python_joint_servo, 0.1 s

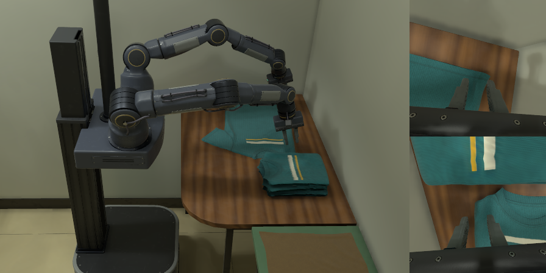R joints -3 79 32 47 115 -60 130, 695 -29 74, 27 1 -96, -96 0 -27, 31. L joints 5 72 -17 40 -28 49 -77, 718 381 73, 24 35 -90, 95 8 29, 30. Torso joints 551. Base. Camera 267 -1585 1163, 4 82 -57, 100 -3 3
right.servo_j([-0.049, 1.387, 0.565, 0.813, 1.999, -1.045, 2.276])
right.gripper.move(0.031)
left.servo_j([0.081, 1.261, -0.303, 0.704, -0.492, 0.863, -1.336])
left.gripper.move(0.030)
torso.move(0.551)
base.move(0.000, 0.000, 0.000)

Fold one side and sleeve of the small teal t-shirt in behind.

right.servo_j([-0.051, 1.377, 0.575, 0.807, 2.013, -1.075, 2.262])
right.gripper.move(0.033)
left.servo_j([0.072, 1.244, -0.303, 0.712, -0.473, 0.885, -1.285])
left.gripper.move(0.034)
